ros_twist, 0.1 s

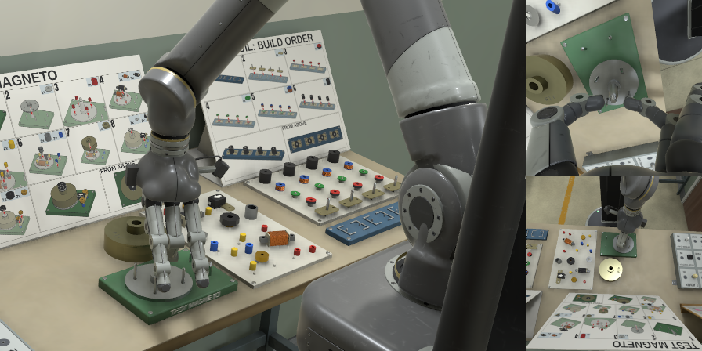R 542 51 77, 0 0 -100, -92 39 0, 29, tips 0 -27 158, 30 124 158, 0 25 160, -30 123 158. Camera -412 871 778, 62 -68 -40, -70 -71 11

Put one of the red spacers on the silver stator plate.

twist: {linear: {x: 0.000, y: -0.020, z: 0.040}, angular: {x: 0.00, y: 0.00, z: -0.08}}
gripper: {position: 0.022}
thumb: {thumb_x: 0.000, thumb_y: 0.055, thumb_z: 0.002}
index: {index_x: 0.000, index_y: 0.013, index_z: -0.014}
middle: {middle_x: 0.000, middle_y: -0.046, middle_z: 0.000}
ring: {ring_x: 0.000, ring_y: 0.000, ring_z: 0.000}
